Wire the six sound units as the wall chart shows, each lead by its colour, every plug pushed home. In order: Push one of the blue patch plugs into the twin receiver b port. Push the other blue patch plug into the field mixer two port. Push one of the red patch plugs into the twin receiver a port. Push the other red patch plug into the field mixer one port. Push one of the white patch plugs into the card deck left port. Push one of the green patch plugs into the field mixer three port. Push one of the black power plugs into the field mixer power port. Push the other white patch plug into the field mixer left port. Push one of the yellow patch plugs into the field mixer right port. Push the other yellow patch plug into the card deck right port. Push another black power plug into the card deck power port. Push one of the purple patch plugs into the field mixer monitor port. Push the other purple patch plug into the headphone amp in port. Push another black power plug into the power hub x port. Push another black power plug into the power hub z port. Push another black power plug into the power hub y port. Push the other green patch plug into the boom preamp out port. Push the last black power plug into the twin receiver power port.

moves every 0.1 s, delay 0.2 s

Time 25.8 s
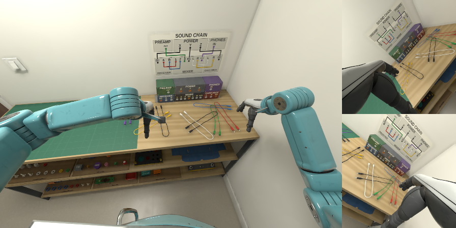C546 R585607344500600500505500600096t515488623i521606624m504606625e602595260 L480600332500600500495500400096t515512623i521394624m504394625e407565296 E503546

hold
Rm500498500
Ri498500500m500481499
Ri496500500m500456485
Ri495500500m501446462
Rm502460457
Ri498500500m502483470
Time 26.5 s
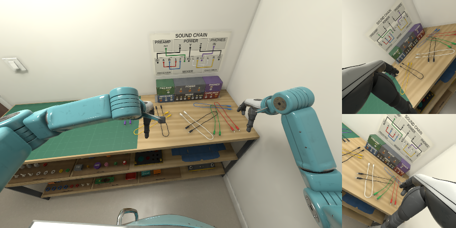C546 R585607344500600500505500600085t515488623i518605624m504571617e602595260 L480600332500600500495500400096t515512623i521394624m504394625e407565296 E503546

Rm501496488
Rm500499494
Ri500499500m500500495 Lm500501500
R499497501502501501500t500506501i500494501 L501502500498500499500t500494501i500506501m500506500
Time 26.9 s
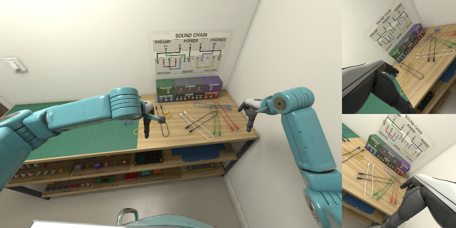C546 R585607344500600500505500600072t515488623i516605624m506544579e602595260 L480600332500600500495500400096t515512623i521394624m504394625e407565296 E503546

R498493502504503503500t500511501i500489501 L503505501496501497500t500489501i500511501m500512500
R496487504507506505500t500512501i500486498 L506508502492502493500t500489501i500512501m500512500
R495482505510508508500t500511499i499486492 L508510503489502489500t500488500i500512500m500512500
R494475506514510511500t500511493i500487485 L513509505488503484500t500488500i500511500m500512500
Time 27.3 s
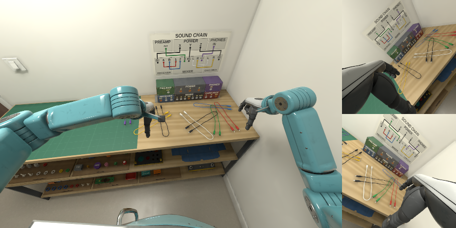C546 R584605345498600503507497600062t515494624i516598625m506544574e601596260 L481601332502600497494497400090t515506624i521401626m504400625e407566296 E503546

R494469506516513514500t500513485i501489486 L518506508487503479500t500488500i500510500m500512500
R494466505517514517500t500510484i501490491 L521499511489502475500t500488500i500511500m500512500
R495466504517514518500t501508489i501490497 L523491514493501472500t500489500i500511500m500512500
R495468502516513519500t501511495i501494499 L522484517498500471500t500490500i500512500m500512500
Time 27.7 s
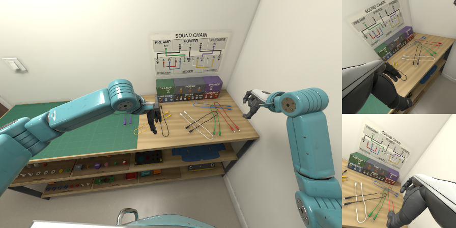C546 R581593348482595527527479594033t516513614i516577609m506544574e597599259 L489604334528593476486480403057t515489624i521417626m504418625e406570294 E503546

R494469502516512520500t501510499i501495500 L521479519502499472500t500491500i500511500m500511500
R495472501515511519500t500504500i500499500 L517474520505498473500t500491500i500506500m500505500
R497476500513509517500t500504498i501492497m500500498 L514470521509498473500t500496499i500505499m500502499
R499481499510507513500t500497500i500497500m500500501 L510467520512497475500t502479494i499516495m500508497e499511491
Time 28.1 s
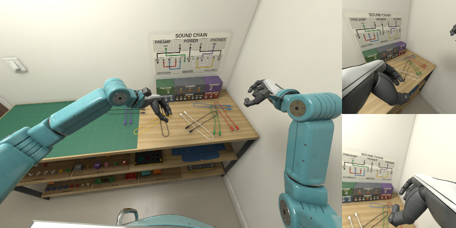C546 R578580350466580550549469582019t517523607i517569608m506544574e588604258 L498597341559576473479483404033t515478625i521430626m504431625e405575290 E503546

R499485499508505510500t501502500m500500501e491504498 L507465517515497477500t500499500i500501500m500501500e499510492
R500489499506503507500t501503500m500500501e500502496 L503463514518496479500t501489497i500506498m500504499
R500493499504502504500i500499500e505500496 L500462510520495481500t499508502i501493502m500497501
R500496500502501502500t501510496i502490495m500500498e505500497 L497460505523494483500t499506502m500498501
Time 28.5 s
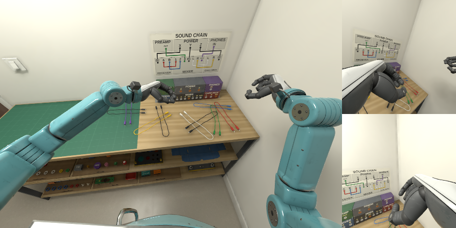C546 R577569351457561567565469570015t517525607i517565608m506543574e581607257 L504580350586550489481511403013t516466623i521440624m504436624e405580287 E503546

Rt500501500i500501500m500501500 L493459501524493486500
Rm500500501 L488461498525491490500
Ri499505502m500500501 L483463496524489493500
L477467497521486497500
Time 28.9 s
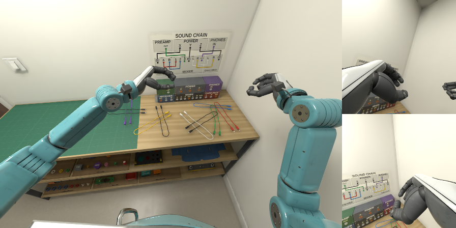C546 R577568351456558569566469568007t518531605i518563606m506544574e582607256 L502562353595529511496546411021t515472624i521435625m504435625e406586282 E503546

L470472499518483500500
L460480503513479503500
L451488507506476505500
L446498509498475506500
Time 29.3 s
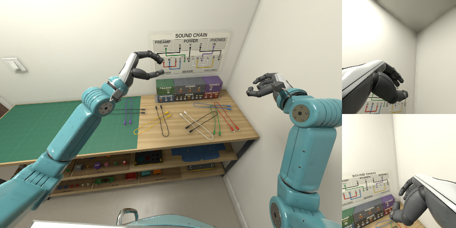C546 R577568351456558569566469568011t518529606i518566607m506544574e582607256 L490548354590519539515570430022t515472625i521435625m504435625e410595274 E503546

L446507510492476505500
L449514510487479503500
L452518508484481501500
L456522504481483499500
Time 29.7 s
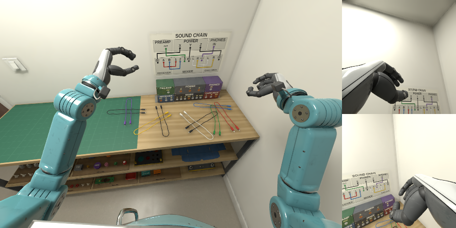C546 R577568351456558569566469568011t518529606i518566607m506544574e582607256 L467548359569528566533569436022t515472625i521435625m504435625e414602266 E503546

L460525501480485497500
L466525498481488497500
L473523497483490497500
L480518496486493497500
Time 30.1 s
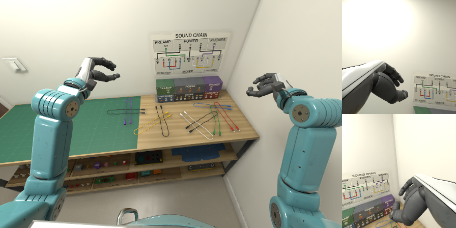C546 R577568351456558569566469568011t518529606i518566607m506544574e582607256 L447559360554546571551550429022t515472625i521435625m504435625e414604264 E503546

L486513496489495497500
L493509497492497498500
L498505498496500499500
L501502499
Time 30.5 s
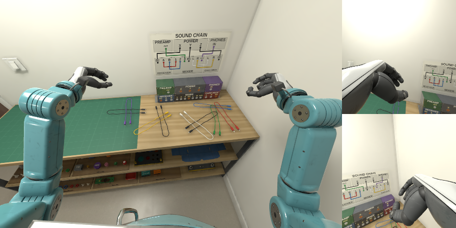C546 R577568351456558569566469568011t518529606i518566607m506544574e582607256 L439566358550557566559533427022t515472625i521435625m504435625e413603263 E503546

hold
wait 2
R500502500 L500502500
R500506500e497507500 L500506500e502507501
R500512500e496513502 L500511500e505514502
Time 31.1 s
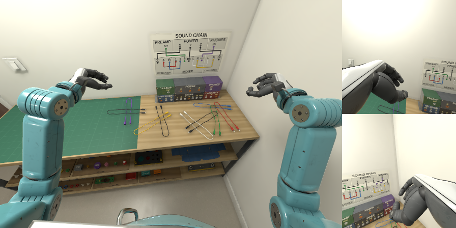C546 R577568351456558569566469568011t518529606i518566607m506544574e582607256 L439567358550558564559531426022t515472625i521435625m504435625e412603263 E503546

R500517500e497519503 L500517501e506520503
R500521501e497522502 L500521501e507524502
R499526501e496524500 L500526500e508526500
R500526500e496525499 L500527500e507526499
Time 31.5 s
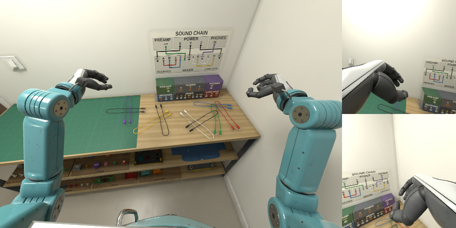C546 R577569350456558569566469568011t518529606i518566607m506544574e581608256 L439568357550558564559531426022t515472625i521435625m504435625e414605263 E503546

R500525500e497524500 L500525500e505525500
R500522500e498523502 L500523501e504524502
R500521500e499522503 L500522501e503523503
R500521500e499522503 L500521500e503523503
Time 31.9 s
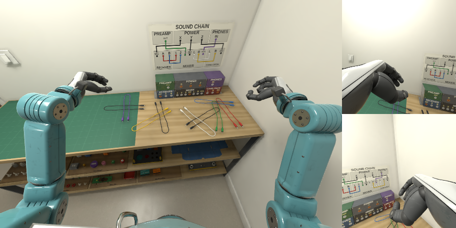C546 R577570348456558569566469568011t518529606i518566607m506544574e579608254 L439569355550558564559531426022t515472625i521435625m504435625e417606260 E503546

R500522500e499522502 L500521500e503523503
R500522500e499522502 L500522500499500500500e503523502
R500522500e498522502 L500522500e503523502
R500520500e499522504 L500520500e502522503
